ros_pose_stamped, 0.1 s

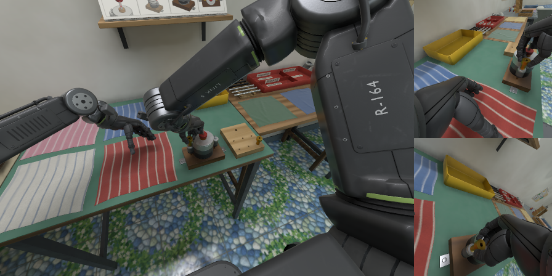R 485 -95 109, 0 0 -100, 69 -72 0, 14, tips 12 24 104, 20 51 105, 5 52 105, -8 35 48, -18 34 43. L 536 52 84, -52 -23 -83, -72 63 28, 81, tips 13 10 103, 18 -89 104, 3 -90 105, -11 -90 102, -24 -88 86. Base. Head -20 45. Camera 131 -27 468, 66 -24 -71, -34 -94 0
right_pose: {position: {x: 0.4851, y: -0.0953, z: 0.1085}, orientation: {x: 0.928, y: 0.373, z: 0.000, w: 0.000}}
right_gripper: {position: 0.0143}
right_thumb: {thumb_x: 0.0116, thumb_y: 0.0245, thumb_z: 0.1039}
right_index: {index_x: 0.0200, index_y: 0.0512, index_z: 0.1051}
right_middle: {middle_x: 0.0046, middle_y: 0.0515, middle_z: 0.1050}
right_ring: {ring_x: -0.0084, ring_y: 0.0347, ring_z: 0.0478}
right_little: {little_x: -0.0183, little_y: 0.0343, little_z: 0.0435}
left_pose: {position: {x: 0.5362, y: 0.0515, z: 0.0844}, orientation: {x: 0.427, y: -0.855, z: -0.014, w: 0.295}}
left_gripper: {position: 0.0806}
left_thumb: {thumb_x: 0.0126, thumb_y: 0.0104, thumb_z: 0.1033}
left_index: {index_x: 0.0177, index_y: -0.0891, index_z: 0.1042}
left_middle: {middle_x: 0.0034, middle_y: -0.0896, middle_z: 0.1052}
left_ring: {ring_x: -0.0105, ring_y: -0.0901, ring_z: 0.1021}
left_little: {little_x: -0.0237, little_y: -0.0879, little_z: 0.0857}
base: {forward: 0.0000, left: 0.0000, turn_left: 0.000}
head: {pan: -0.350, tilt: 0.784}

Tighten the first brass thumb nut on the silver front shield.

right_pose: {position: {x: 0.4850, y: -0.0952, z: 0.1088}, orientation: {x: 0.966, y: 0.258, z: -0.001, w: 0.000}}
right_gripper: {position: 0.0001}
right_thumb: {thumb_x: 0.0143, thumb_y: 0.0409, thumb_z: 0.0986}
right_index: {index_x: 0.0183, index_y: 0.0422, index_z: 0.1021}
right_middle: {middle_x: 0.0047, middle_y: 0.0432, middle_z: 0.1015}
right_ring: {ring_x: -0.0084, ring_y: 0.0348, ring_z: 0.0475}
right_little: {little_x: -0.0180, little_y: 0.0344, little_z: 0.0435}
left_pose: {position: {x: 0.5362, y: 0.0514, z: 0.0844}, orientation: {x: 0.427, y: -0.855, z: -0.014, w: 0.295}}
base: {forward: 0.0000, left: 0.0001, turn_left: 0.000}
head: {pan: -0.349, tilt: 0.783}
